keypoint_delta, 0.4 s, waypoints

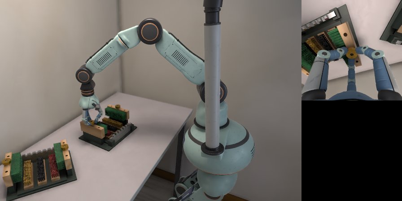R -289 587 962, 0 100 1, -99 1 -17, 22, tips 0 -20 145, 17 9 145, -16 9 145. Base. Camera 714, 1 44 90, 100 -2 0

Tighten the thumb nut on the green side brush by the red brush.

R500499499479500474521500526t500520489i475487484m525488484 B500500500
